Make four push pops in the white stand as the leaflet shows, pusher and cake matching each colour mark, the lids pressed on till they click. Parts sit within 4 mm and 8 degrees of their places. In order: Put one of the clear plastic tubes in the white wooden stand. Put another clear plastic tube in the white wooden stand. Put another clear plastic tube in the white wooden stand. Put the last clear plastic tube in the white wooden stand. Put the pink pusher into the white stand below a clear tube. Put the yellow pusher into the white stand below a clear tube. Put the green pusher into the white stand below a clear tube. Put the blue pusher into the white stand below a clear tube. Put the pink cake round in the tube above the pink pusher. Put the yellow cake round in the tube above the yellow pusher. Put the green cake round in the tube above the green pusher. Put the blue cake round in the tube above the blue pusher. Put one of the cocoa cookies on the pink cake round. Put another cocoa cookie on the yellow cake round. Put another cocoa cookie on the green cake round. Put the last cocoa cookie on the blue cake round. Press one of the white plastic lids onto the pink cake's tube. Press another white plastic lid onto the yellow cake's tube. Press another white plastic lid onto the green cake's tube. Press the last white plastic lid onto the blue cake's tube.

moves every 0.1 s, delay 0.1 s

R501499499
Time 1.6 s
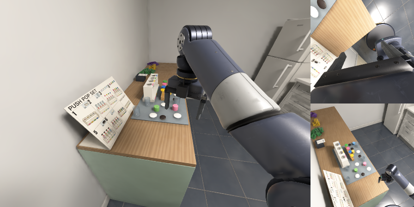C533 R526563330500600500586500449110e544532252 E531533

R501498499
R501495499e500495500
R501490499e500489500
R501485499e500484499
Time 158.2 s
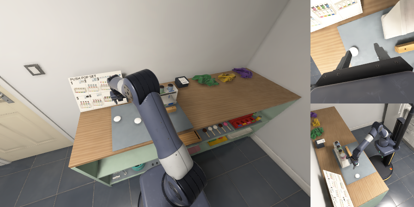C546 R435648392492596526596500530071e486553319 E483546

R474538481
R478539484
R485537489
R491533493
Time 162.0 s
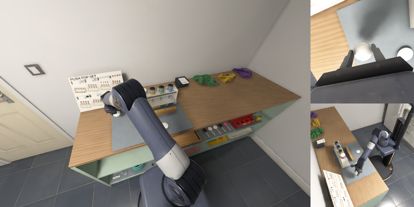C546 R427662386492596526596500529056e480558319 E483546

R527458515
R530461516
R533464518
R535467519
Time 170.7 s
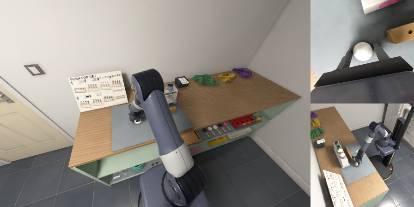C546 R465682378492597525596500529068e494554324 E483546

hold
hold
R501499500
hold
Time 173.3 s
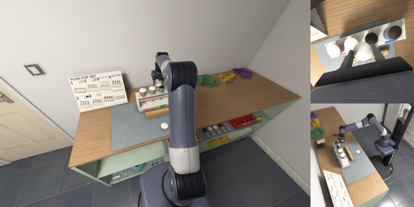C546 R510624427492597524596500529055e523551331 E483546

R512520512
R505516503
R501508498
R500502499
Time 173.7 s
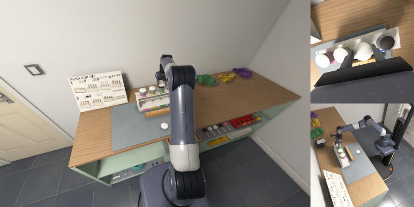C546 R514632432492597525596500529055e524554335 E483546

hold
hold
hold
R499501499
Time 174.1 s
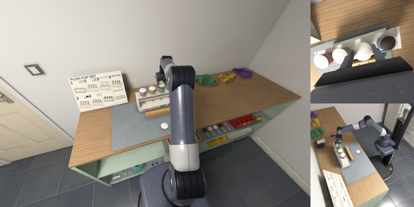C546 R514632432492597525596500529055e524555335 E483546

R499503499
R500504499
R501503499
R501503499
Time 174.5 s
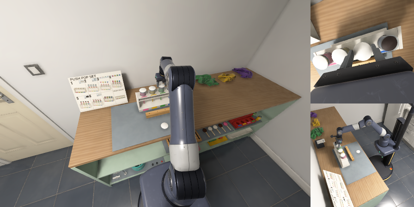C546 R514634432492597525596500529055e524555336 E483546

R500503499
R500502499
hold
hold
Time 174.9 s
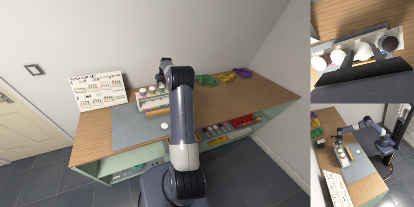C546 R514635432492597525596500529055e524555336 E483546

hold
R501504498
R501509499
R500512499
R500515499
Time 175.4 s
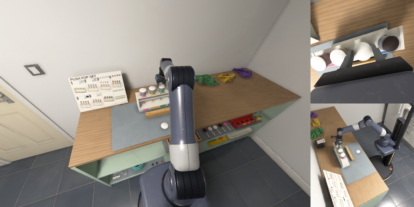C546 R514636432492596526596500529055e524555336 E483546

R500516499
hold
hold
hold
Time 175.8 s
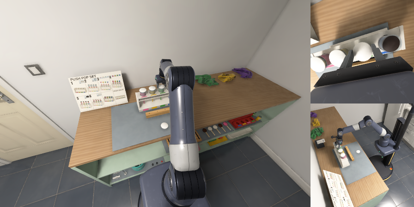C545 R514637433492596526596500529055e524555337 E483546

R500506499
R500500499498499500513
R500499498
R501499498500500500500
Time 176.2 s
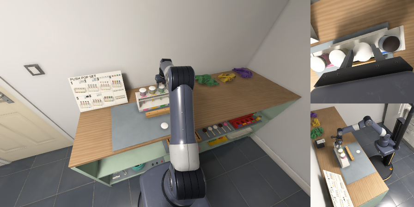C546 R514637432492597525596500530065e524556336 E483546

hold
hold
R500499499
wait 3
R501487496
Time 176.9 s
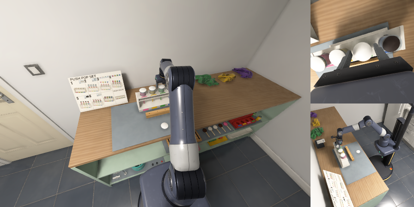C546 R514637432492596525596500529068e524555336 E483546

R501477490500500500503
R503481473
R504493456
R504506450
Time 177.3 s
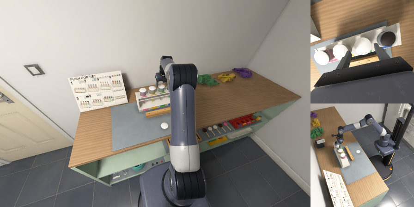C546 R515630424492596525596500529071e525546326 E483546

R504517450
R504524452
R505527453
R505529454
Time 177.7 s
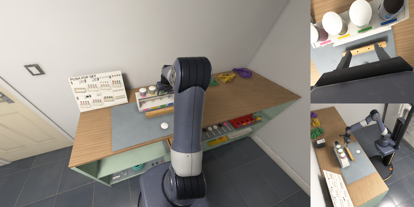C546 R516638402492596526596500529071e526537314 E483546

R504531456
R503532457
R504533459
R504536460
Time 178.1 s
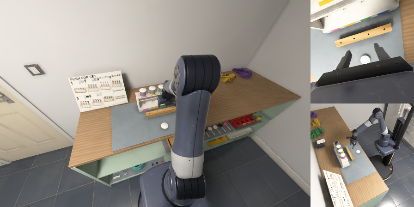C546 R517652383492596526596500529071e526535309 E483546

R503537463
R503536468
R503534476
R502528486
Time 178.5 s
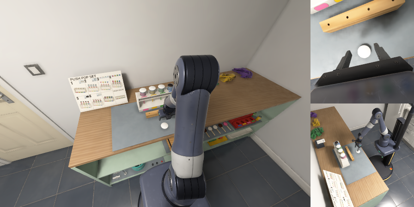C546 R519668368492596525596500529071e526538314 E483546

R500520495
R500510499
hold
hold
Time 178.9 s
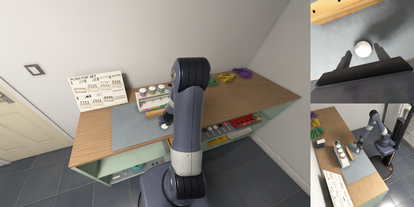C546 R519676366492596525596500529071e525541319 E483546

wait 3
R500500500
hold
R500500500
hold
hold
R500506499
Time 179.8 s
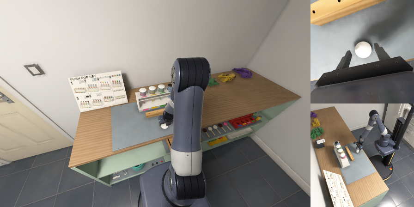C546 R519676366492596525596500529071e525541319 E483546

R501513499
R501514499
R501511500
R500506499
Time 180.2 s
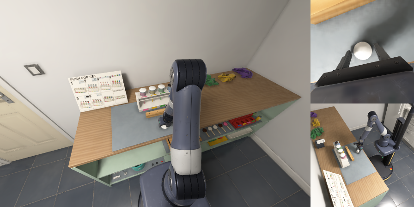C546 R519681366492596525596500529071e525544324 E483546

hold
hold
R501500500500500500474
hold
hold
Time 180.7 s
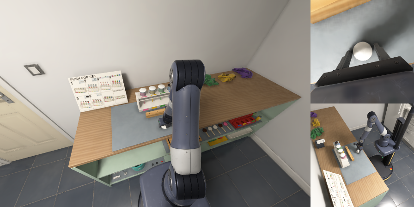C546 R519682366492596525596500529066e525545325 E483546

R500499499
hold
hold
hold
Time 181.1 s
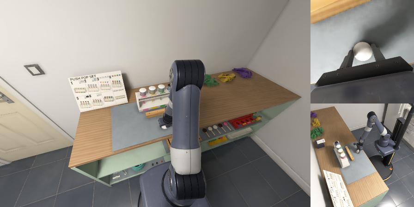C546 R519682366492596525596500529055e525545324 E483546

hold
R500488500
R501474503
R503463511
R505457520
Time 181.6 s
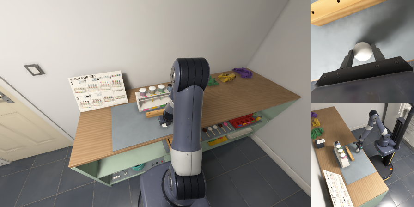C546 R519672368492596525596500530055e526539317 E483546

R506456528
R507460533
R508462538
R508465540
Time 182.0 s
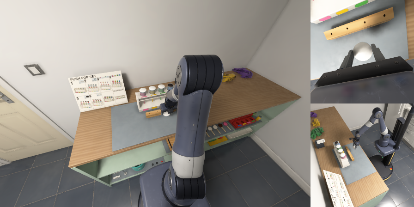C546 R522654382492597525596500529055e528535310 E483546

R509467542
R509470542
R509471543
R509473544
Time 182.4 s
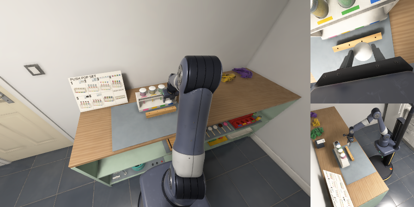C546 R526640401492597525596500529055e529538315 E483546

R509474545
R509476545
R510479547
R510482548
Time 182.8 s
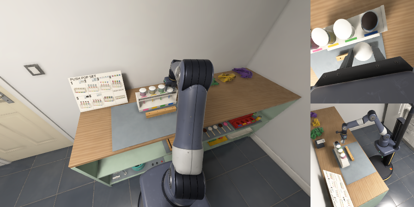C546 R530630422492597524596500529055e531547327 E483546

R509491543
R508500537
R505509522
R501513507
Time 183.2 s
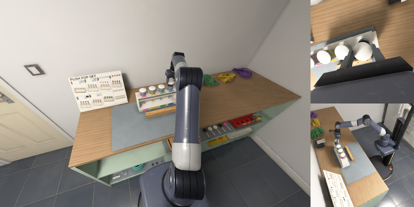C546 R533630437492597524596500529055e533559339 E483546

R500508500
hold
R500499499
hold
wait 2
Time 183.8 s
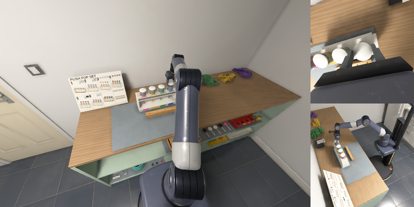C546 R533632438492597525596500529055e533560339 E483546

hold
R500499498
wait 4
R500501499
R500503499
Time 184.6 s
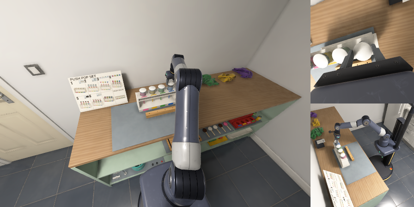C546 R533632437492596525596500529055e533560339 E483546

R500504499
R501503499
R501504499
R500504498
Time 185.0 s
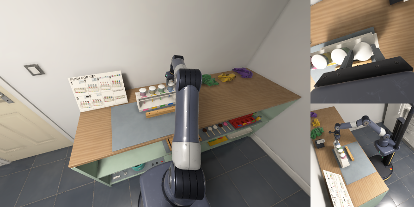C546 R533634438492596525596500529055e533560340 E483546

R500502498
hold
hold
R500504499
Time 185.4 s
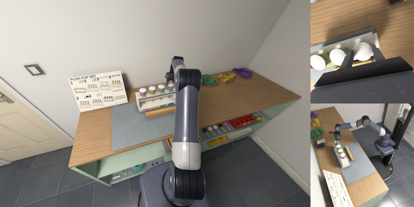C546 R533635437492596525596500529055e533560340 E483546

R500509499
R500511499
R500515499
R500516499
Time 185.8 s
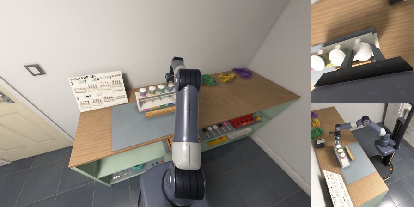C545 R533637438492596527596500529055e533560341 E483546

hold
hold
hold
R500506499
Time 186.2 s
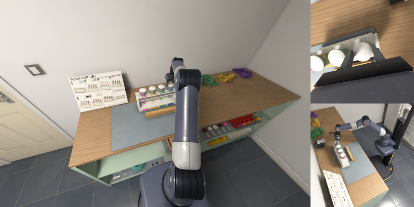C545 R533637438492596527596500530055e533560341 E483546

R500500499498500500513
R500499498
hold
hold
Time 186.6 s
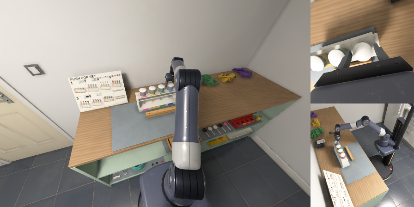C546 R533637437492597525596500530068e533561340 E483546

hold
hold
R501489498
R502478495
R504471488
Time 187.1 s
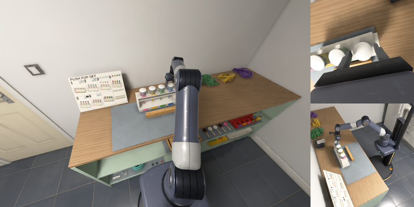C546 R533634437492597525596500530068e533559339 E483546

R506469481
R508471474
R509477470
R510483468
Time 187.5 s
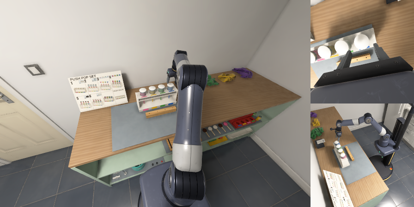C546 R536622428492596525596500530068e534548329 E483546

R510488470
R507492476
R505495484
R503498492
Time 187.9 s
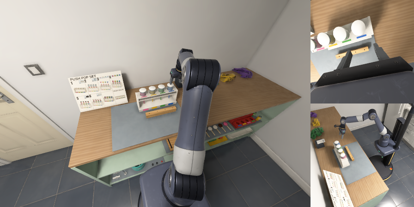C546 R539617417492596525596500530068e534541320 E483546

hold
hold
R500499499
hold
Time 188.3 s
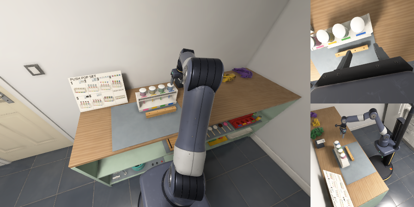C546 R540617416492597525596500530068e535541319 E483546

hold
hold
hold
hold
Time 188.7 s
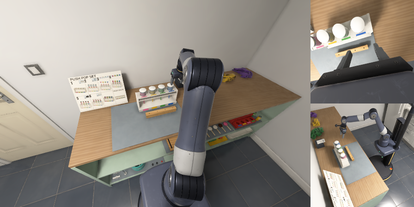C546 R540617416492597525596500530068e535541319 E483546

hold
hold
hold
hold
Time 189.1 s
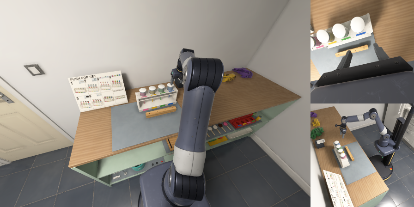C546 R540617416492597525596500530068e535541319 E483546

done
